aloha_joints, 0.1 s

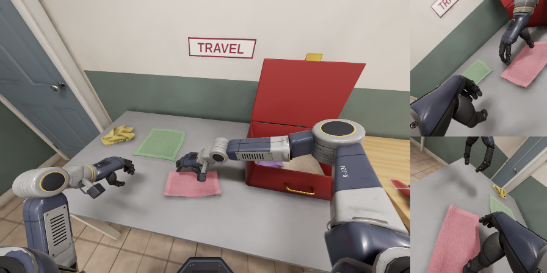R joints 18 90 -112 89 87 -27 4, 468 72 858, 3 6 -100, 36 93 7, 96, tips 15 -13 123, 21 106 124, 4 107 125, -12 107 122, -28 104 102. L joints 80 28 -48 122 53 -97 -21, 405 308 932, 13 -5 -99, -93 34 -14, 32, tips 15 -23 124, 21 -70 125, 4 -71 125, -13 -71 122, -28 -73 110. Torso joints 540. Base. Head 0 42. Camera 117 1 1408, 74 0 -67, 0 -100 0
[1.404, 0.488, -0.836, 2.132, 0.932, -1.685, -0.369, 0.34, 0.015, -0.023, 0.124, 0.021, -0.070, 0.125, 0.004, -0.071, 0.125, -0.013, -0.071, 0.122, -0.028, -0.073, 0.110, 0.321, 1.575, -1.949, 1.557, 1.520, -0.478, 0.074, 1.00, 0.015, -0.013, 0.123, 0.021, 0.106, 0.124, 0.004, 0.107, 0.125, -0.012, 0.107, 0.122, -0.028, 0.104, 0.102, 0.540, 0.000, 0.000, 0.000, 0.001, 0.733]

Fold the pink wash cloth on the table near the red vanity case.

[1.404, 0.488, -0.836, 2.132, 0.932, -1.685, -0.369, 0.34, 0.015, -0.023, 0.125, 0.021, -0.070, 0.125, 0.004, -0.071, 0.125, -0.013, -0.070, 0.122, -0.028, -0.072, 0.109, 0.337, 1.530, -1.897, 1.522, 1.674, -0.554, -0.200, 1.00, 0.015, -0.014, 0.123, 0.021, 0.106, 0.124, 0.004, 0.106, 0.126, -0.013, 0.106, 0.122, -0.028, 0.104, 0.102, 0.540, 0.000, 0.000, 0.000, 0.002, 0.733]
